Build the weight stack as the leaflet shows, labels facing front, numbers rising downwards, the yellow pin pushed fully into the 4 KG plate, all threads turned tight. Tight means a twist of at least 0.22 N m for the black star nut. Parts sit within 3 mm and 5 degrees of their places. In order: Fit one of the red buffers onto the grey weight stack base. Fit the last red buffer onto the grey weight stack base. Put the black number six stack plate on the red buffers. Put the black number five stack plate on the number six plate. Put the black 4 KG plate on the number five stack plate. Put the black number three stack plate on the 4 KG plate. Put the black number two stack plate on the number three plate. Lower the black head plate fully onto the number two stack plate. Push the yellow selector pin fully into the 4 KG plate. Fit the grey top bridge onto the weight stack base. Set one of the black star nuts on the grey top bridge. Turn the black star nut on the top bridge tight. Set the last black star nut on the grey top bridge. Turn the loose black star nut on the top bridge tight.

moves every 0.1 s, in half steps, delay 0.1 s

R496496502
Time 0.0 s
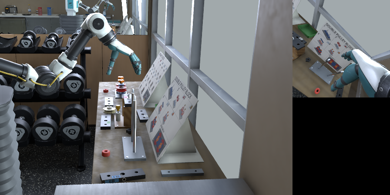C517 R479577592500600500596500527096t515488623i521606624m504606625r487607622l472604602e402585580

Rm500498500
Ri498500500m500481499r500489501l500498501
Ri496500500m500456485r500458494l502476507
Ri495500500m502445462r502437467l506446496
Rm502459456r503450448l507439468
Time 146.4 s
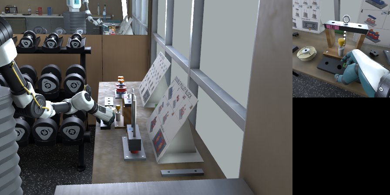C517 R452660664495583555600500509026t516519624i516577625m506543573r490540565l479539558e390606567

Rt502532490i503470491m500500497r500500497l501501498
Rm500500497r500500497l501501498
Ri504469491m500500497r500500497l500500498
Rm500500497r500500497l500500498
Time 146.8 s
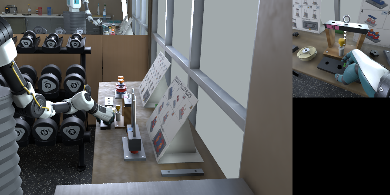C517 R452660664495583555600500509024t515520624i515576625m506543569r490540561l479540555e390606567

R498494498
R498482500m500500497r500501497l500501498
R498464500t501523494i502477494m500500497l500501498
R498438498t502524494i502475494
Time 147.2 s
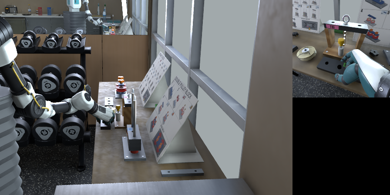C517 R452660663494583555600501509024t515521624i516576625m506544566r490541558l479540553e390606567

R500414494t505528492i503472492m500501498r500501499l500501499
R501398472500504504500t507531490i504469491
R501398448498508508500m500501499
R502414418496514514500r499501499
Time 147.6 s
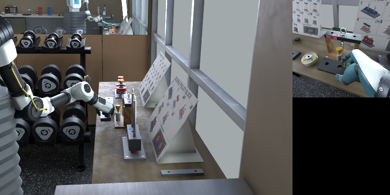C517 R452646660494583555600503507025t513520624i516576625m506544563r490542557l478542551e387607564

R504442394492518516500t505531491
R504464378490522518500
R504476374490524518500
R502486374488526518500
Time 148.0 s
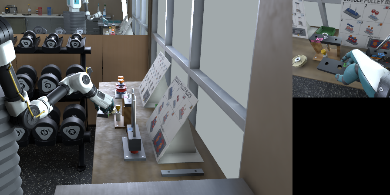C517 R453637640491585552599514494025t514521624i516576625m506545563r490542556l478542551e387612554

R502492374488526516500
R500494374488528514500t507530491
R502496372488528512500
R502496372486530510500
